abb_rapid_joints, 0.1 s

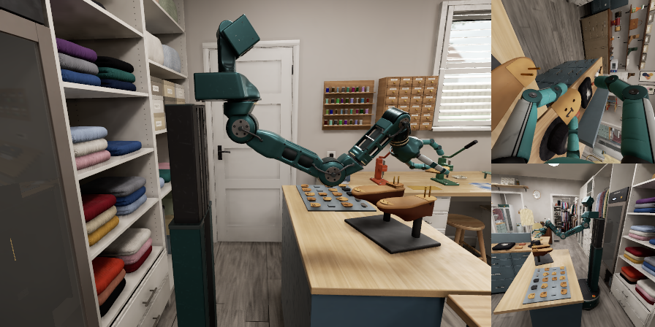R joints 5 57 83 29 -111 40, 754 0 1231, 87 0 -50, 37 -66 65, 68, tips 0 -20 155, 41 23 152, -52 30 152. Torso joints 737. Base. Camera 124 -897 1433, -4 98 -21, 100 4 -2
MoveAbsJ [5.2,57.1,82.6,29.4,-111.0,40.4], vmax, fine, tool0;
g_MoveTo 68.1;
Set_thumb [0.0,-20.1,154.6];
Set_index [40.6,23.4,152.4];
Set_middle [-52.1,30.1,152.4];
Set_torso [736.6];
Set_base [0.0,0.0,0.0];

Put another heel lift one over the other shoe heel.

MoveAbsJ [5.4,62.1,68.5,30.6,-111.2,40.0], vmax, fine, tool0;
g_MoveTo 53.2;
Set_thumb [0.0,-14.1,152.5];
Set_index [40.5,23.0,152.4];
Set_middle [-37.9,22.1,152.4];
